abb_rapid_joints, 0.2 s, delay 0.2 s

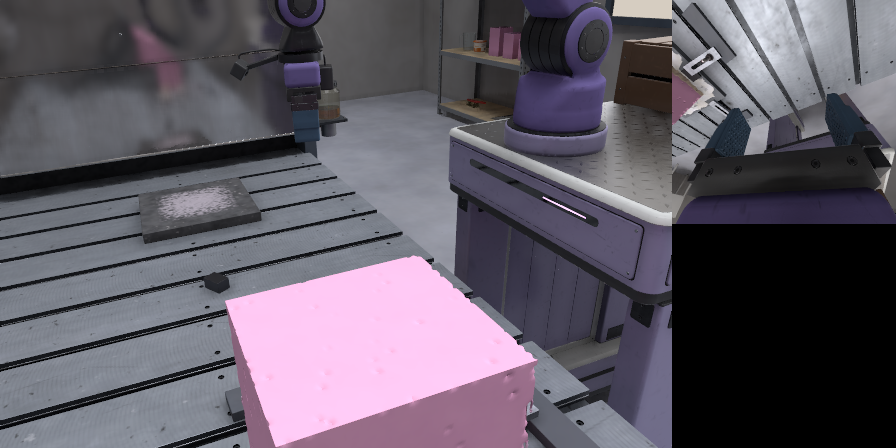R joints -4 25 -5 119 4 37 13, 744 -71 359, 0 0 -100, -29 -96 0, 94. Camera 991 753 579, -30 -86 -42, -93 35 -6
MoveAbsJ [-4.3,24.8,-5.4,118.7,3.9,36.8,13.2], vmax, fine, tool0;
g_MoveTo 94.0;

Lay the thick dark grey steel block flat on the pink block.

MoveAbsJ [-0.2,35.7,-7.3,110.7,7.5,33.9,16.1], vmax, fine, tool0;
